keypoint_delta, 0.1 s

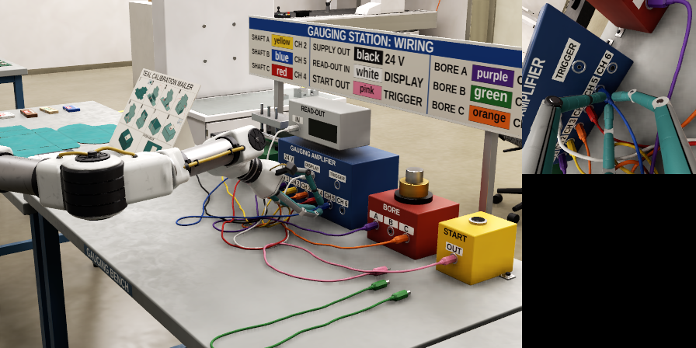R 123 554 1612, 70 55 45, -47 83 -30, 11, tips 0 -12 200, 10 6 200, -11 6 200. Base. Camera 1447, 0 28 96, 100 1 0

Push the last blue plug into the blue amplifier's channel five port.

R500501500495509497506490503t500502499i496498500m504498500 B500500500
